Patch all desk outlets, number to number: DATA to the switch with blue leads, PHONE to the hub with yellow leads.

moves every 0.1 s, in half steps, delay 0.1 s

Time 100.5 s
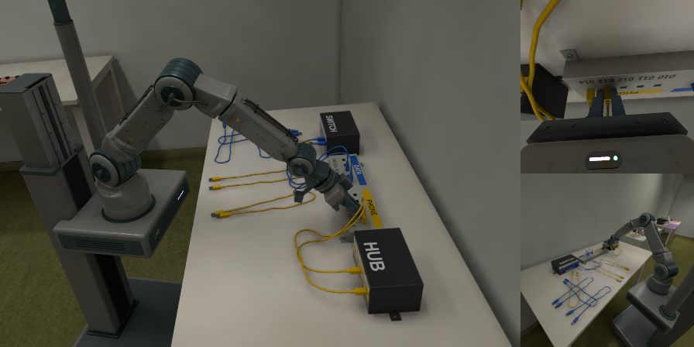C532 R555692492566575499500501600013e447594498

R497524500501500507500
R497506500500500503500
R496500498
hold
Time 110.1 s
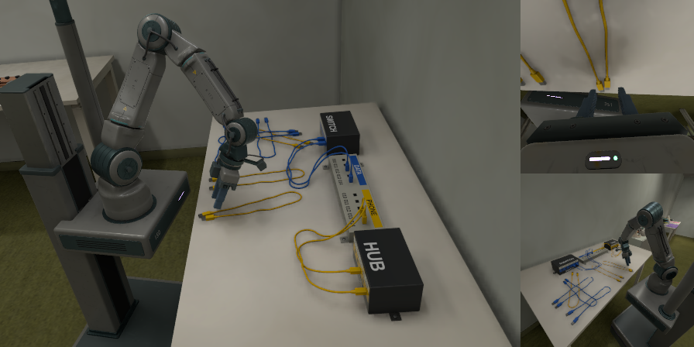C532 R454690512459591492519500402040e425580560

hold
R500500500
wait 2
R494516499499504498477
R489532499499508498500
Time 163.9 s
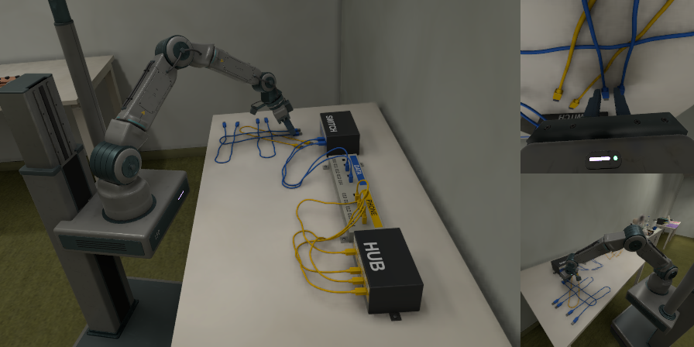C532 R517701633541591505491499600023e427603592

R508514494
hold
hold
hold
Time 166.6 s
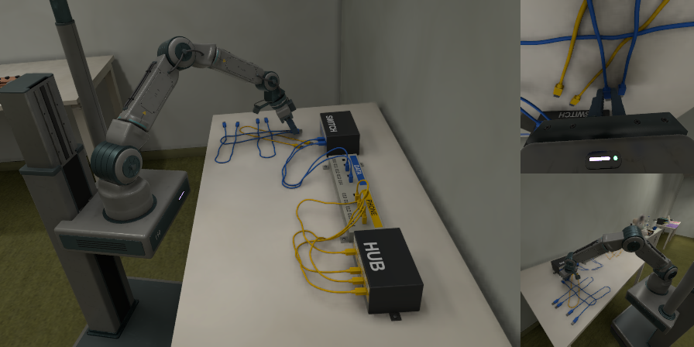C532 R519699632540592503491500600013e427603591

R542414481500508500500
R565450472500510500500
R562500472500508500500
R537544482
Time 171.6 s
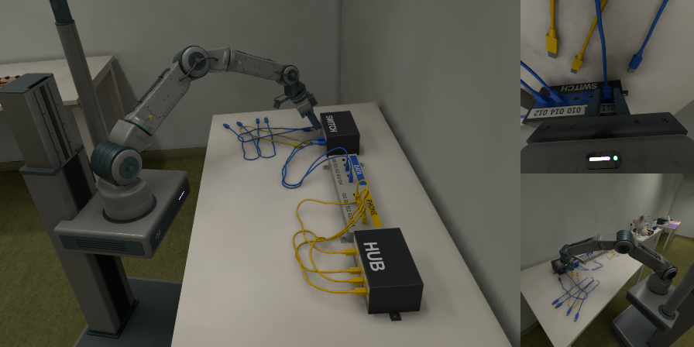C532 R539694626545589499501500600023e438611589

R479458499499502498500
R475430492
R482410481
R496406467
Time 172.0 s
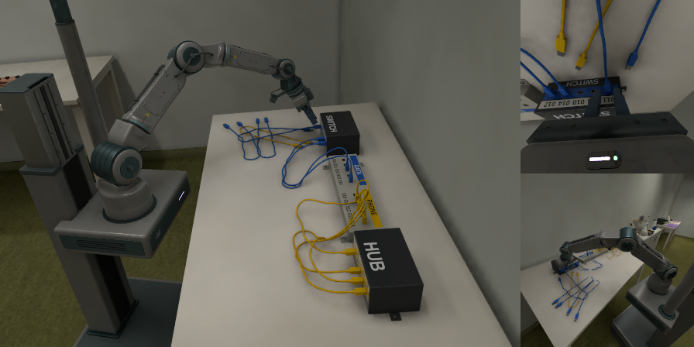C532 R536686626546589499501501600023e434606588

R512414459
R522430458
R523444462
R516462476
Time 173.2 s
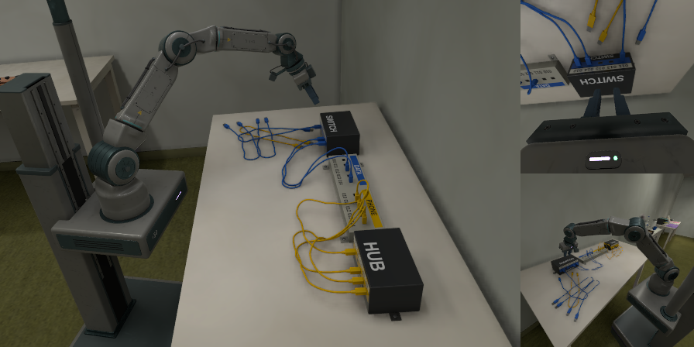C532 R535663616545589499502501600023e431596580

R497498500 B452500500
B458500500
B472500500
hold
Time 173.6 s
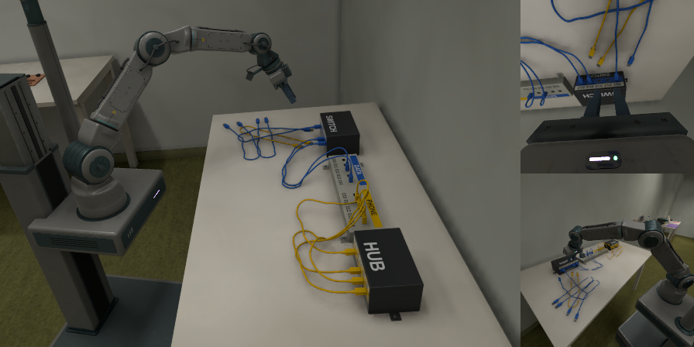C532 R516663620545589499501501600023e412596584

hold
R505508496500502500507 B500500500
R504528489501512502500
R505556481501526502500
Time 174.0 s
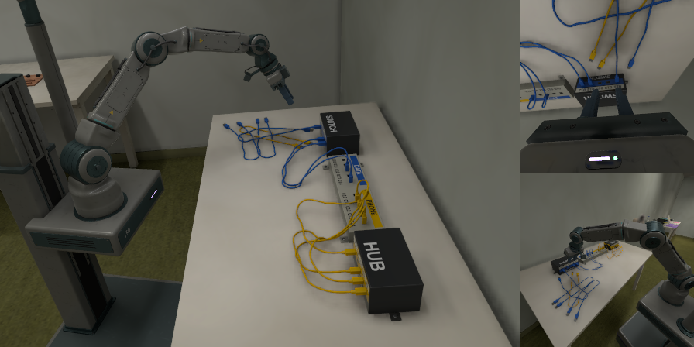C532 R515664619545589498503501600030e409596584

R514584467501542504500
R515596464502552506500
R513590466503550503500
R512578467503540503500
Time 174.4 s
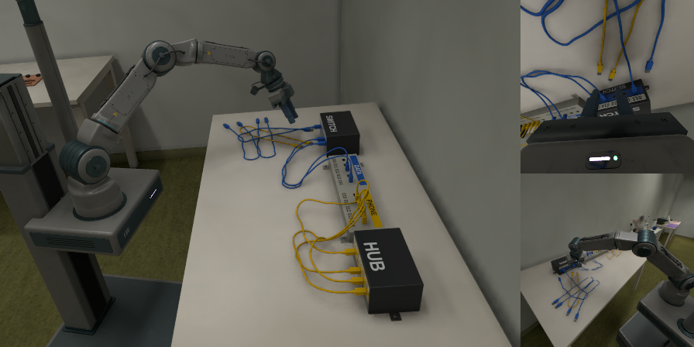C532 R517682613539591485535500594030e413606590

R508558475501526502500
R506540482501516502500
R502520493
hold
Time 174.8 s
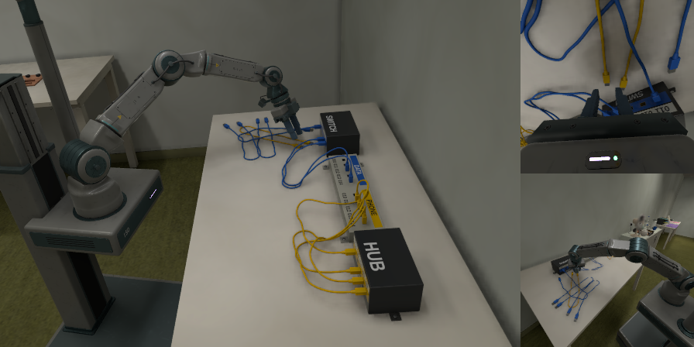C532 R519694608535592479551500586030e418615593

hold
hold
R500500500
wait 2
R497520503
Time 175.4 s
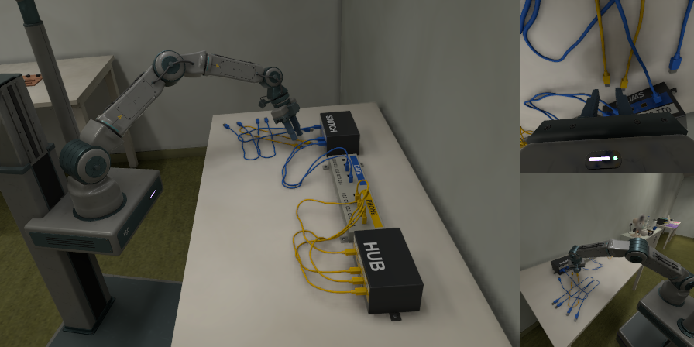C532 R519694608535592480551500586030e418615593

R494540505
R494542505499502498500
R496530501
R499516498500500500500
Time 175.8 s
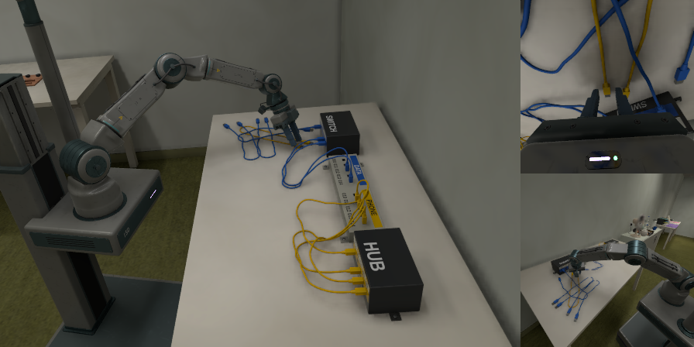C532 R518701609535591479552500586030e418618594

R502510499
hold
R500502500
R500500500500500500470
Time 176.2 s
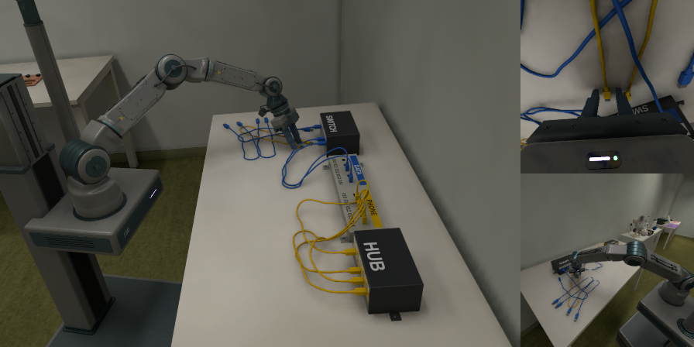C532 R518703609535591479551500586030e419619595

hold
hold
hold
R497494497
R490468491
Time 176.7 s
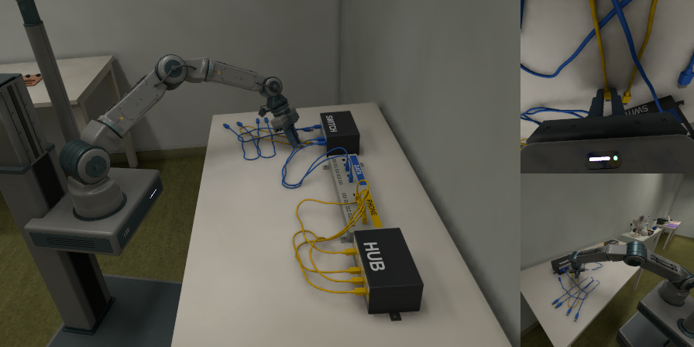C532 R518703609535591479551500586013e419619595

R481442480500504500500
R458444459500508500500
R440464440500512500500
R428484429500516500500
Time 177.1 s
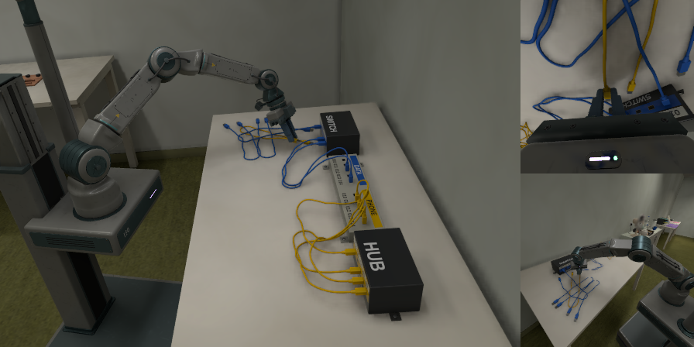C532 R514694604534591478554500584013e414610593

R427496425500518500500e448448494
R434502420498518501500e455456490
R440502415500518503500e466462484
R455500408501520502500
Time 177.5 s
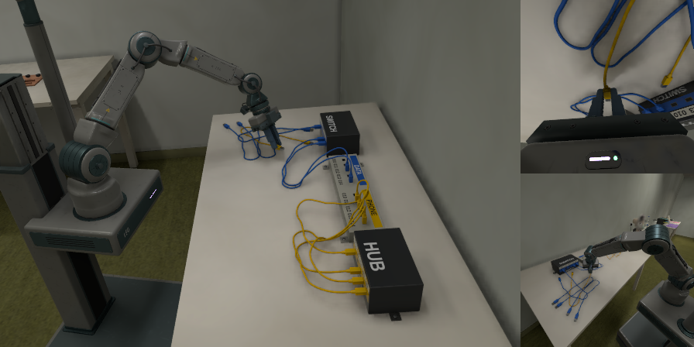C532 R499692589532591474564500577013e402597591

R468500402500522500500
R478500399498522501500
R483500398498522501500
R485500398500522500500
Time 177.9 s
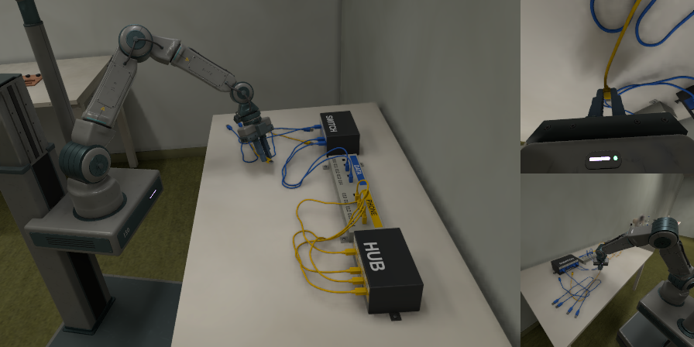C532 R491692568527591470575500566013e400591586

R485500398500520500500
R487500397500520500500
R486500395500522500500
R484500396498522501500
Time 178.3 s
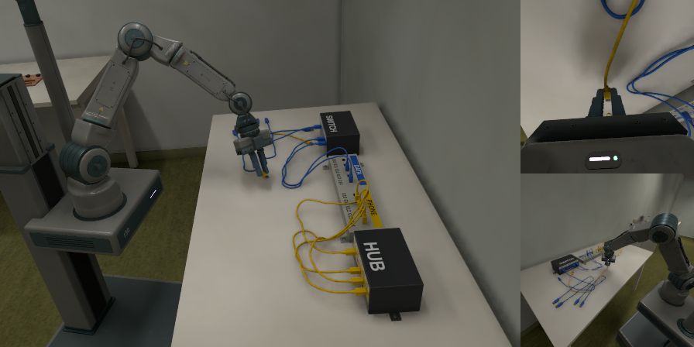C532 R488692545522591466584500554013e403589579

R484498399498522501500
R483498398500522500500
R483496398500520500500
R483496398500518500500
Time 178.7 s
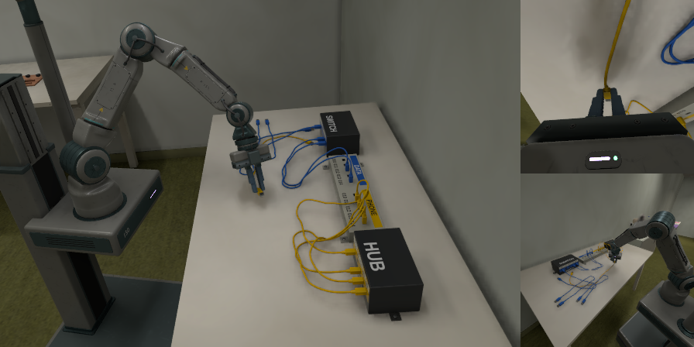C532 R484692523516591462592500539013e408587572

R481496399500518500500
R481496399500518500500
R481494399499516498500
R481496399499514498500
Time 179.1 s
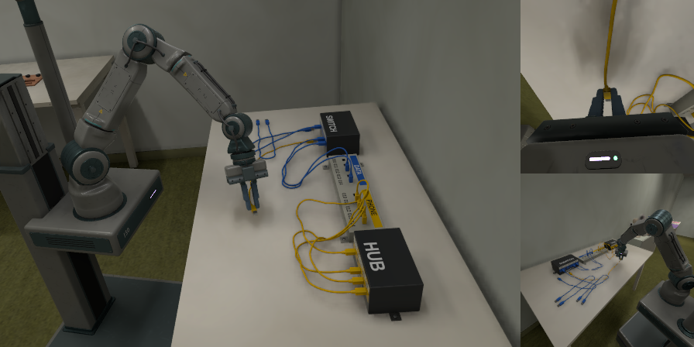C532 R481691501510592461597500526013e413587562

R481496402500510500500
R484496415498506501500
R488496435
R495498465
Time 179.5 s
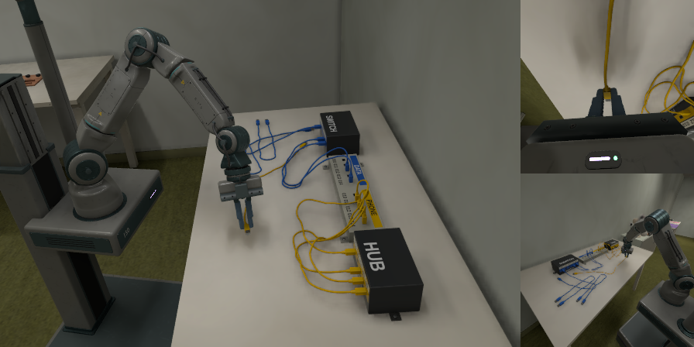C532 R477690480507591460598500518013e418586551

R498498488
hold
hold
hold
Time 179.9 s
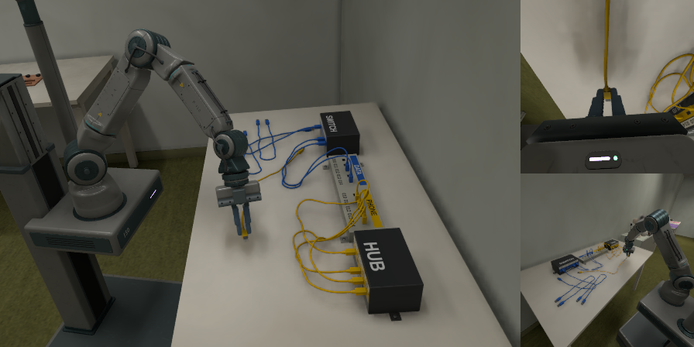C532 R476690475507591459598500518013e418586549

R491490471502494499500
R479482437502486499500
R468486405502478499500
R466498390501474502500
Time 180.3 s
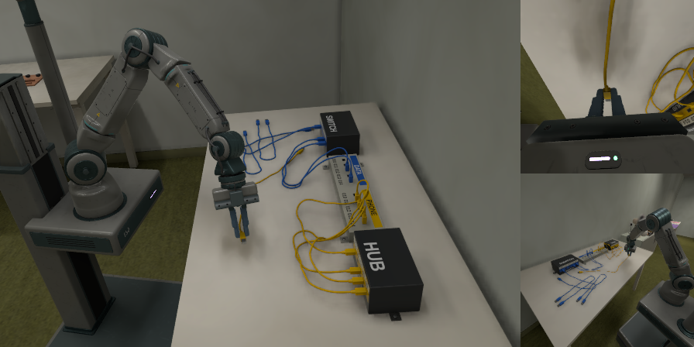C532 R474688469510591460597500523013e417584543

R463506380500470500500
R460508377500468500500
R460506380500466500500e471498386
R463504383500464500500e466504390
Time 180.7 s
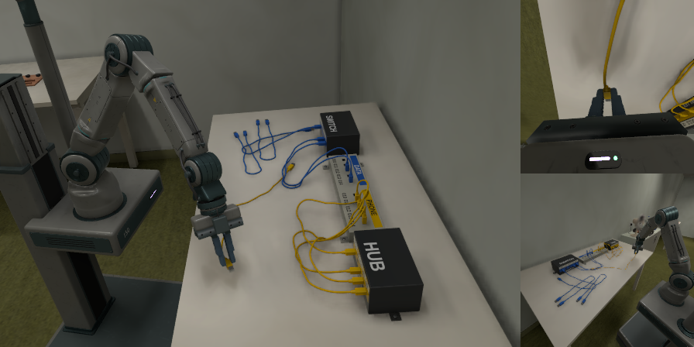C532 R466689444517591464590500543013e412581520

R480490394500464500500e461508400
R502472415500462500500e464508418
R543464464500460500500
R581468513500460500500
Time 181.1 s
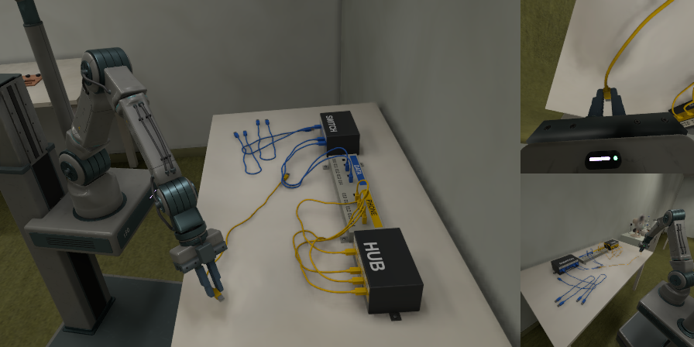C532 R462687422527592470575500566013e405582499

R604478541498460501500
R609486544500460500500
R608490543500462500500
R608490543500462500500
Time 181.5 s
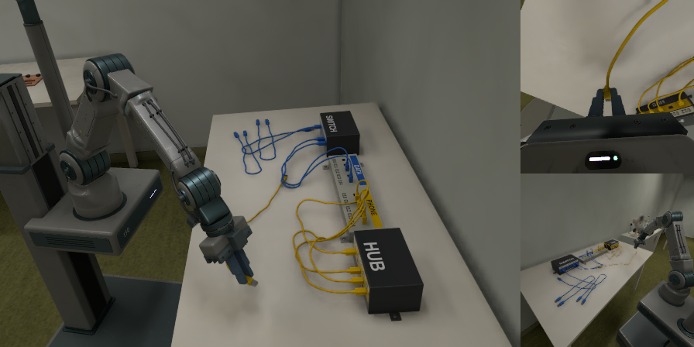C532 R483681427534592479552500585013e408586496

R611490546500462500500
R611490543500464500500
R611490543499466498500
R612490545500468497500
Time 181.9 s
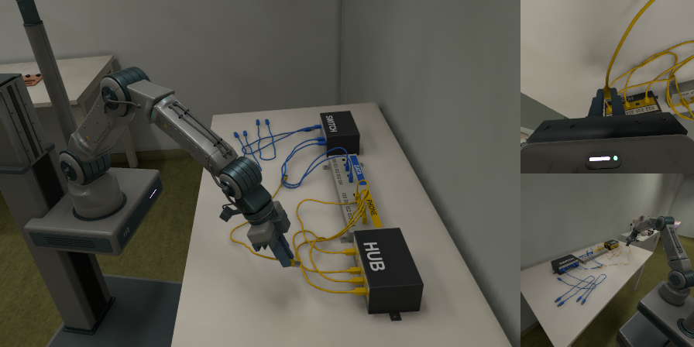C532 R506679437538592490526500596013e418595493

R608502543502472499500
R603520539500474500500
R573546528499480498500
R538566515499490498500
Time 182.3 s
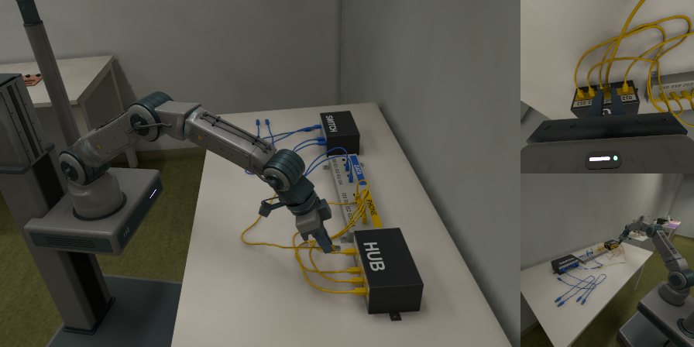C532 R529680446539592499504500600013e431612491

R514562504
R506548501500498500500
R500524500
R499508498
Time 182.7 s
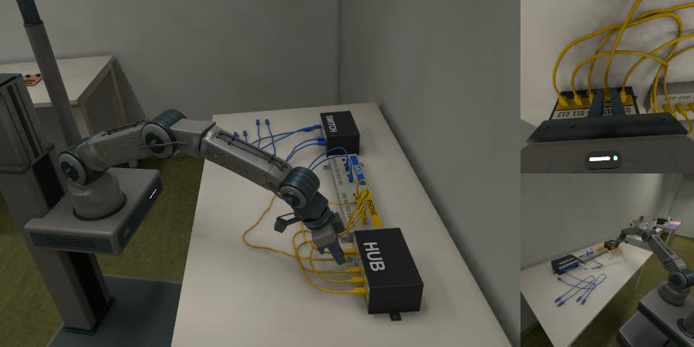C532 R535693448540592500499500600013e435621490

hold
hold
hold
R507498499499502493500
R516496500497504487500
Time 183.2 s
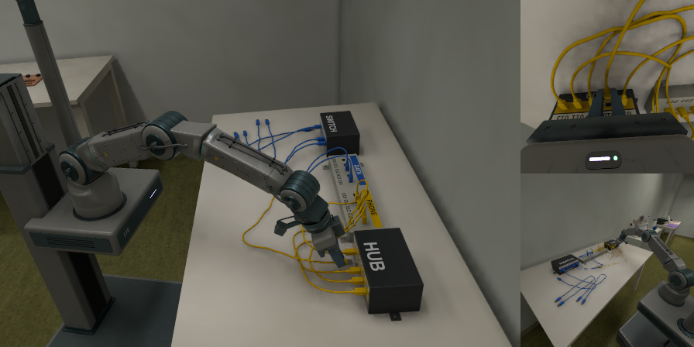C532 R535694448540592500499500600013e436621490

R518498500
R518500500
R521502501500500497500
R523500502
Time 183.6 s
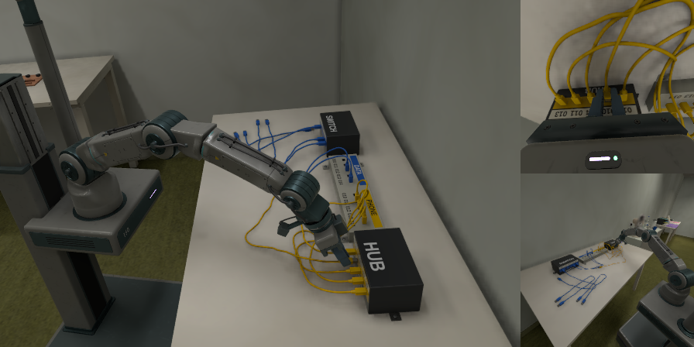C532 R538693448545589498501501600013e436622490

R520500502499500496500
R514500501
hold
hold
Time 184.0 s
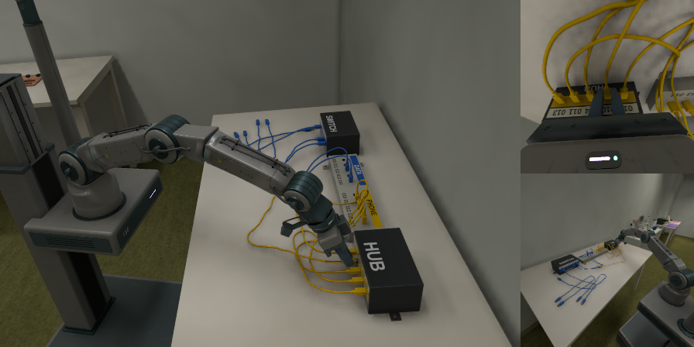C532 R540693448545589499501501600013e437624490

R519500505
R525500508499500493500
R530500509500500490500
R532500510500500490500
